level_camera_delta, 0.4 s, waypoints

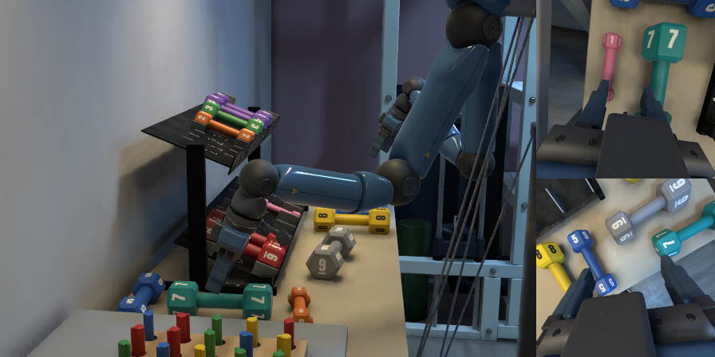R 349 373 2209, -42 88 24, 50 0 87, 94. L -99 484 1326, -37 93 7, 17 0 98, 47. Base. Camera 587, 0 21 98, 100 0 0

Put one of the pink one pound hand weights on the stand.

R500500500 L494506467499500498500 B500500500
